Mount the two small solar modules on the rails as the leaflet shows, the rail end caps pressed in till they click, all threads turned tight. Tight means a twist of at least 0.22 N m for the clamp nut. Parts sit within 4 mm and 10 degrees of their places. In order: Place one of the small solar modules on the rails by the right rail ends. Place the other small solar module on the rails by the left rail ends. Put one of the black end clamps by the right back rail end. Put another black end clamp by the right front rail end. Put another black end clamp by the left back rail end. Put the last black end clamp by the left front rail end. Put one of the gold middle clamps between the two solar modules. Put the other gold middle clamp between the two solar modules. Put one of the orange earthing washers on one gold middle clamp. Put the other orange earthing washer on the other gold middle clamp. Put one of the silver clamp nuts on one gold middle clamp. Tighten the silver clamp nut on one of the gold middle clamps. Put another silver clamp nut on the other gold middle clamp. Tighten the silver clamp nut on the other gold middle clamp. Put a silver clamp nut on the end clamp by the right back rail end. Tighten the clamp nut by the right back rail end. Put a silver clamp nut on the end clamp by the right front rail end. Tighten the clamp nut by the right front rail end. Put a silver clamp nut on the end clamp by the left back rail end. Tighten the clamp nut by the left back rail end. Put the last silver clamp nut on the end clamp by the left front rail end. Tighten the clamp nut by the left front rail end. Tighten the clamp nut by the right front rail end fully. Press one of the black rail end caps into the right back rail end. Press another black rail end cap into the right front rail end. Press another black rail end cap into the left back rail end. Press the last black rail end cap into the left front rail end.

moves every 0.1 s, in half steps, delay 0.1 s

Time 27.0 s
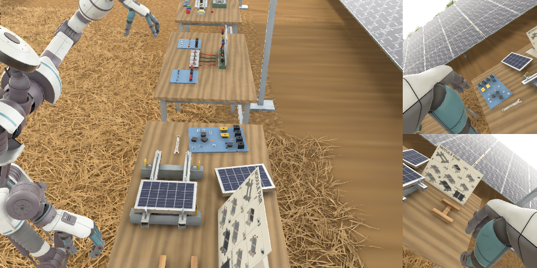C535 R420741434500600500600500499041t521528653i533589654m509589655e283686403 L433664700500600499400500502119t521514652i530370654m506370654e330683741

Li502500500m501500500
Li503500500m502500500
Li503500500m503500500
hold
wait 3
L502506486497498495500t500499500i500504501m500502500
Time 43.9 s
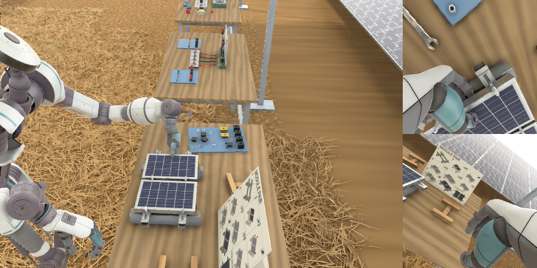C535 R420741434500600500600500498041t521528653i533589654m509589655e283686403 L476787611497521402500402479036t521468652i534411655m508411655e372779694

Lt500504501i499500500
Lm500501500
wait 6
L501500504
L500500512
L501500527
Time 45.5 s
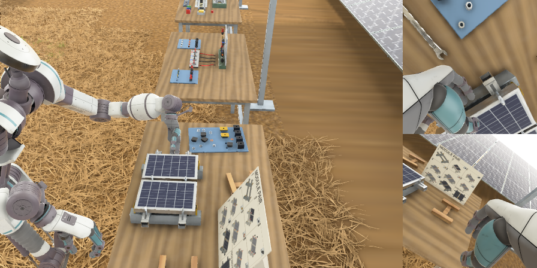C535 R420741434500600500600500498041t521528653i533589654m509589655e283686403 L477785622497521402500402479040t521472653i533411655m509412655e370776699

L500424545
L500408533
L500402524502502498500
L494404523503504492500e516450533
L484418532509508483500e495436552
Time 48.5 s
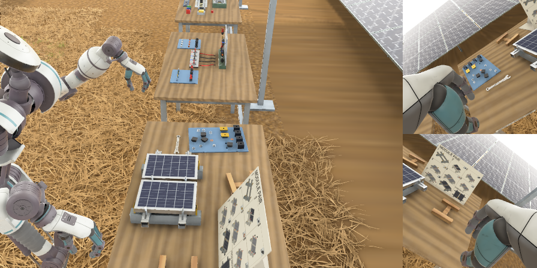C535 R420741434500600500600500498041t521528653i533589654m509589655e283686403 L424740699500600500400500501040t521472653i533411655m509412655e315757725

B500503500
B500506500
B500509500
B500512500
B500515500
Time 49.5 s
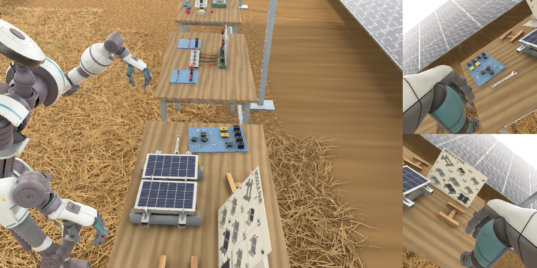C535 R420741447500600500600500498041t521528653i533589654m509589655e283686415 L424739712500600500400500502040t521472653i533411655m509412655e315757737

B500530500
B500532500
B501534499
B501536499
B501537500
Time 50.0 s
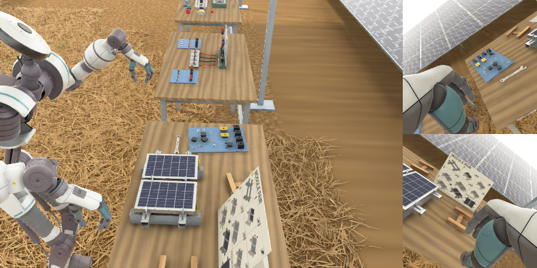C535 R420741465500600500600500498041t521528653i533589654m509589655e283686435 L425740730500600500400500502040t521472653i533411655m509412655e316757756

B500538500
B500539499
B500540499
B501541500
B501541500
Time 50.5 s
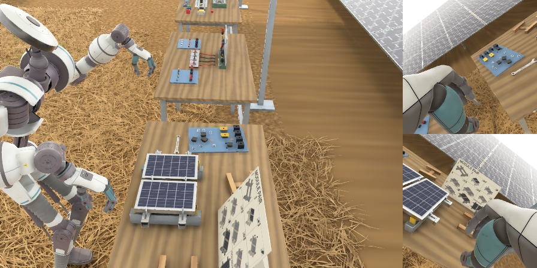C535 R421741485500600500600500498041t521528653i533589654m509589655e284686455 L426740750500600500400500502040t521472653i533411655m509412655e317757777

B501541499
B500541499
B500541499
B500541500
B501540500
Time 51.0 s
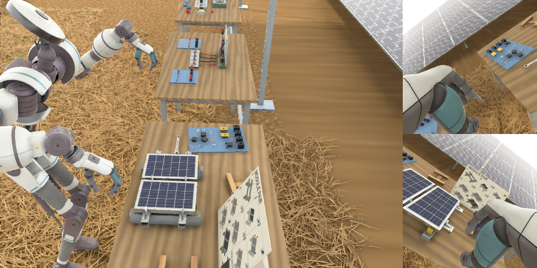C535 R421741507500600500600500498041t521528653i533589654m509589655e284686477 L427740772500600500400500502040t521472653i533411655m509412655e318757798

B501539499
B501538499
B500537499
B500535500
B500533500
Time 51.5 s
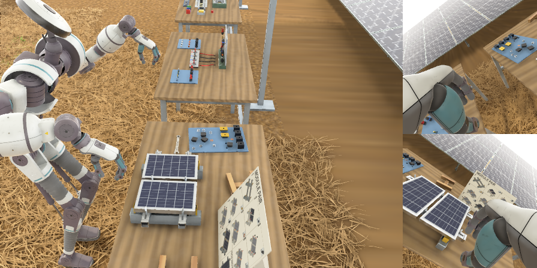C535 R422741526500600500600500498041t521528653i533589654m509589655e284686497 L428740791500600500400500502040t521472653i533411655m509412655e319757818

B501531500
B501529499
B501527499
B500524500
B500522500
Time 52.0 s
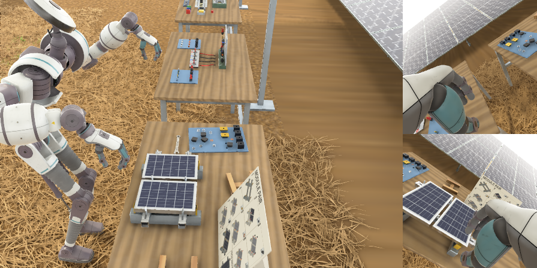C535 R422741540500600500600500497041t521528653i533589654m509589655e285686509 L429740805500600500400500503040t521472653i533411655m509412655e320757830

B500519500
B500517499
B500514500
B500511500
B500507500
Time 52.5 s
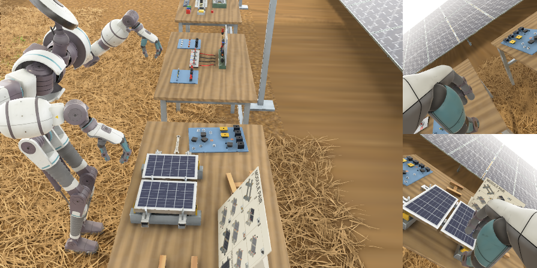C535 R422741549500600500600500497041t521528653i533589654m509589655e285686520 L429740814500600500400500503040t521472653i533411655m509412655e321757841

B500504500
hold
hold
hold
hold
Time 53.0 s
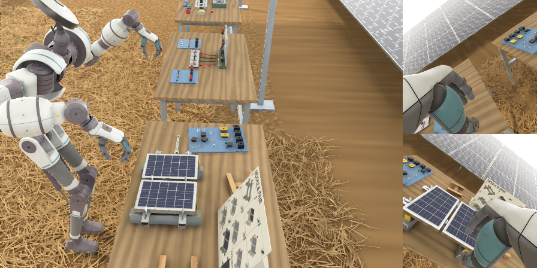C535 R422741550500600500600500497041t521528653i533589654m509589655e285686521 L429740815500600500400500503040t521472653i533411655m509412655e321757842

hold
hold
Rt500495501i499507502m500494496
Rt500482502i496521503m498478482
Rt500469501i493529501m499467458
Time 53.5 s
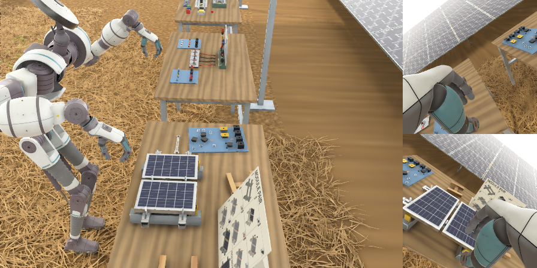C535 R422741550500600500600500497047t521521655i532598657m508579648e285686521 L429740815500600500400500503040t521472653i533411655m509412655e321757842

Rt500466497i493531496m500477454
Rt501476496i493520495m501490462
Ri495510497m501497483
Rt500496499m501498492
Rm500500496
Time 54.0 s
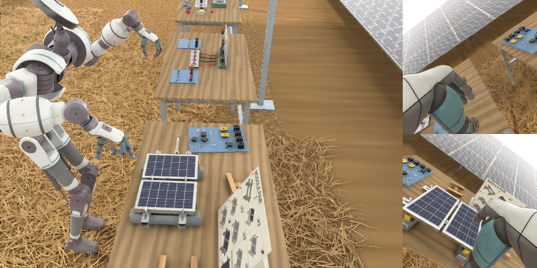C535 R422741550500600500600500497085t522486652i522630653m508554596e285686521 L429740815500600500400500503040t521472653i533411655m509412655e321757842

Rm500501497
R504500503t500502501i500498501
R514502511t500505501i500495501
R530502524500500498500t500508501i500492502
R554504540t500510501i500492501
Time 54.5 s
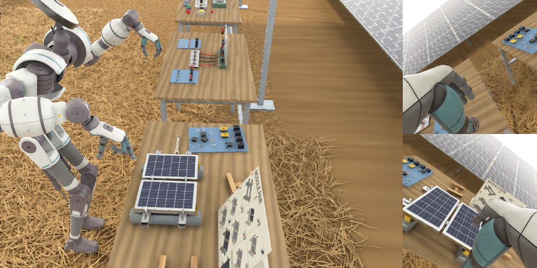C535 R425742553501600500600499497077t522490653i522621655m508554593e289686520 L429740815500600500400500503040t521472653i533411655m509412655e321757842

R573506556499498496500t500511501i499494499
R588508565i499496498
R591508569499498496500
R591510569499498496500t500502498i500496499
R591510569t500505499i500493500
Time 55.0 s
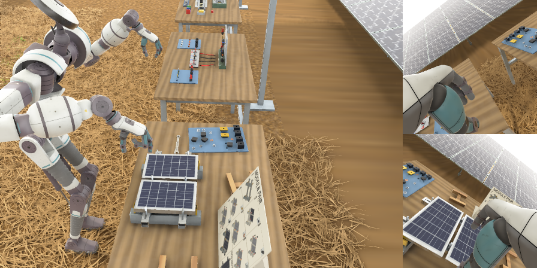C535 R445743567503600500600497499061t522502654i521612655m508554593e311691514 L430740815500600500400500503040t521472653i533411655m509412655e321757842

R589512569501498496500t499509500i500490496
R589514569501498496500t500509498i501490490
R590514567501498496500t500510492i502491485
R591516567t502510485i503492485e615528517
R591518569501500496500t502509482i501496492e615524525
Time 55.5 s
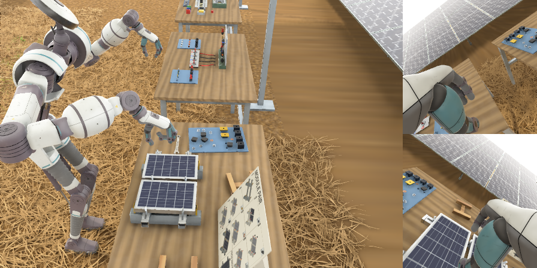C535 R471748587505600501600495500036t522518645i524594639m508554593e350701515 L429740815500600500400500503040t521472653i533411655m509412655e321757842

R589518569t501505490i501497496e610524530
R587522569500498498500t500505494e607528536
R590518567t500504500i500496499m500500499e604524541
R590522567t500500499i500499500m500499500
R590522567t500499501i500498500m500499500
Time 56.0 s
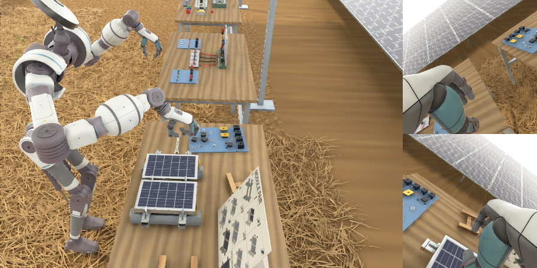C535 R492752603506600501600494501026t524526634i525590635m508554593e373706523 L429740815500600500400500503040t521472653i533411655m509412655e321757842

R590526567500498498500t501505498i501494498m500500498
R588526567t501501499i500501500m500501500
R588526567t500500499e586516564
R588528567500500500500t500498500e583514568
R590528567500498500500e581514571
